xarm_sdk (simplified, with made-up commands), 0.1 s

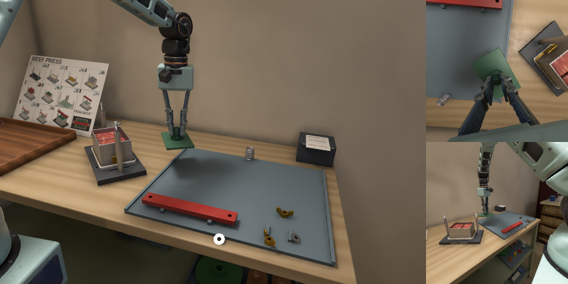R 564 -140 143, 0 -1 -100, -22 97 0, 18. Base. Camera -173 -371 440, 90 15 -40, 18 -98 5
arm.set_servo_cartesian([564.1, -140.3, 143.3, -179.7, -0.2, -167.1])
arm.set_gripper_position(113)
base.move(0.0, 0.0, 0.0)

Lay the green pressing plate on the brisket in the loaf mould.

arm.set_servo_cartesian([580.6, -79.7, 156.6, -179.7, -0.3, -156.5])
arm.set_gripper_position(65)
base.move(-0.2, -0.1, 0.0)
